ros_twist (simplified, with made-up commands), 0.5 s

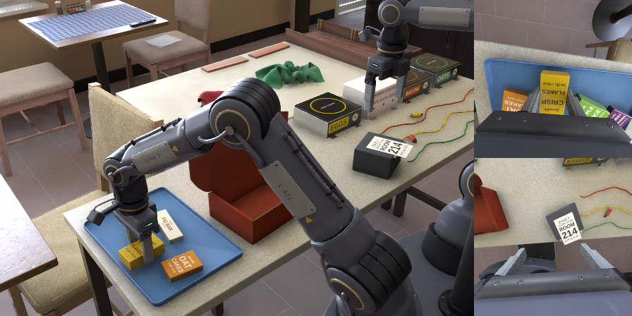R 377 -236 233, 0 0 -100, 0 -100 0, 110. L 494 421 35, 0 0 -100, 100 5 0, 48. Base. Camera -290 736 776, 68 -51 -53, -62 -79 -3

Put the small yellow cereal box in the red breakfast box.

right_twist: {linear: {x: -0.001, y: 0.000, z: 0.000}, angular: {x: 0.00, y: 0.00, z: 0.00}}
right_gripper: {position: 0.110}
left_twist: {linear: {x: -0.076, y: -0.137, z: 0.124}, angular: {x: 0.00, y: 0.00, z: -0.80}}
left_gripper: {position: 0.047}
cmd_vel: {linear: {x: 0.000, y: 0.000}, angular: {z: 0.000}}
